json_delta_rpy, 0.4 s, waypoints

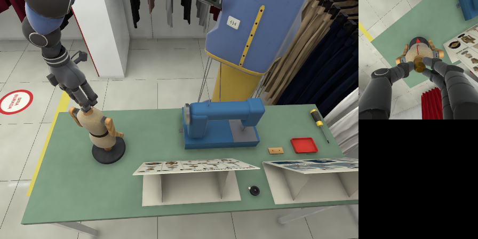R 899 -274 358, 0 -1 -100, -2 100 -1, 16, tips 0 -20 176, 15 18 177, -15 19 177. Base. Camera 1094 238 904, -49 -30 -82, -55 83 3

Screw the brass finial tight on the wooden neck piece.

{"arm": {"position": {"x": -1.0, "y": 1.0, "z": 0.2}, "rotation": {"roll": 0.2, "pitch": -0.4, "yaw": -42.9}, "grip": 0.01, "thumb": {"thumb_x": 0.0, "thumb_y": 23.2, "thumb_z": -11.0}, "index": {"index_x": 0.0, "index_y": -17.4, "index_z": -6.7}, "middle": {"middle_x": 0.0, "middle_y": -18.9, "middle_z": -7.4}}}
